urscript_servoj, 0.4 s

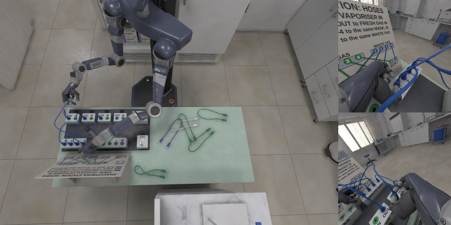R joints -14 24 14 92 21 -56 42, 625 -73 891, 35 76 -55, 91 -42 0, 3, tips 17 33 107, 18 58 109, 7 45 63, -10 43 56, -22 42 51. L joints 27 63 -68 43 78 -33 29, 746 152 823, 17 -66 -73, -97 -26 1, 13, tips 17 -27 106, 17 -67 108, 7 -43 74, -10 -40 66, -22 -39 59. Torso joints 510. Base. Camera 556 657 1963, -28 -22 -93, -69 72 4
servoj([-0.2372, 0.4159, 0.2381, 1.6063, 0.3641, -0.9793, 0.7244]) # right
rq_move(247) # right
set_thumb([0.017, 0.033, 0.107]) # right
set_index([0.018, 0.058, 0.109]) # right
set_middle([0.007, 0.045, 0.063]) # right
set_ring([-0.010, 0.043, 0.056]) # right
set_little([-0.022, 0.042, 0.051]) # right
servoj([0.4756, 1.0978, -1.1785, 0.7504, 1.3650, -0.5803, 0.5108]) # left
rq_move(219) # left
set_thumb([0.017, -0.027, 0.106]) # left
set_index([0.017, -0.067, 0.108]) # left
set_middle([0.007, -0.043, 0.074]) # left
set_ring([-0.010, -0.040, 0.066]) # left
set_little([-0.022, -0.039, 0.059]) # left
set_torso([0.510])
set_base([0.000, 0.000, 0.0000])

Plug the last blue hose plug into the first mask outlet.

servoj([-0.2410, 0.4173, 0.2369, 1.6111, 0.3583, -0.9826, 0.7318]) # right
rq_move(254) # right
set_thumb([0.019, 0.049, 0.099]) # right
set_index([0.022, 0.040, 0.096]) # right
set_middle([0.007, 0.045, 0.062]) # right
set_ring([-0.011, 0.042, 0.056]) # right
set_little([-0.022, 0.042, 0.050]) # right
servoj([0.6059, 1.1403, -1.2135, 0.9190, 1.3422, -0.6585, 0.6054]) # left
rq_move(220) # left
set_thumb([0.018, -0.026, 0.106]) # left
set_index([0.018, -0.068, 0.107]) # left
set_middle([0.007, -0.044, 0.075]) # left
set_ring([-0.010, -0.039, 0.065]) # left
set_little([-0.021, -0.039, 0.060]) # left
set_base([0.000, 0.000, -0.0003])
